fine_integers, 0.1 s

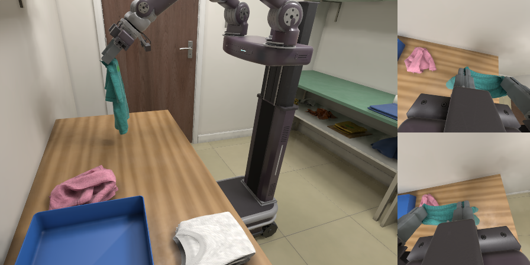R 721 -52 1150, 67 9 -74, 4 -100 -9, 5. L 723 64 1151, 67 -6 -74, -2 -100 6, 4. Base. Camera 739 1024 1326, -34 -82 -45, -93 36 5
72071,-5201,115015,-28446,-65,-10906,455,72321,6440,115054,28687,11,11113,357,0,0,0

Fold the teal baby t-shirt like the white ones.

72082,-5270,115117,-28471,-61,-10895,618,72303,6477,115101,28726,8,11087,506,9,-7,-2
